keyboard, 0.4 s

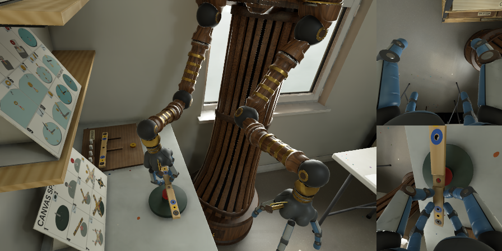R -52 758 718, 26 96 7, -84 19 51, 37, tips 0 -29 177, 26 1 177, 1 27 177, -28 -3 178. L 403 731 468, 0 100 0, -86 0 52, 195, tips 0 110 179, 110 0 179, 0 -110 179, -110 0 179. Base. Camera 869, 4 55 84, 100 -7 0

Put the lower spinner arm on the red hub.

R> a4 f7 l3 x4 middle 1 1 1
